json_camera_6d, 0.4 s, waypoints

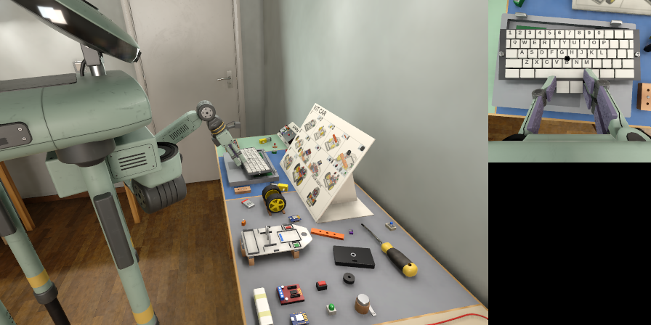R -24 -21 1163, 50 72 48, 23 42 -88, 47. Base. Camera 555, -5 -90 -44
{"arm": {"position": [-0.024, -0.021, 1.163], "rotation": [0.835, -0.549, -0.043, 0.232, 0.421, -0.877], "gripper": 0.047}, "base": [0.000, 0.000, 0.000]}

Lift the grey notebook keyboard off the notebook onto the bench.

{"arm": {"position": [-0.056, -0.010, 1.142], "rotation": [0.806, -0.590, 0.042, 0.340, 0.403, -0.850], "gripper": 0.038}, "base": [0.000, 0.000, 0.000]}
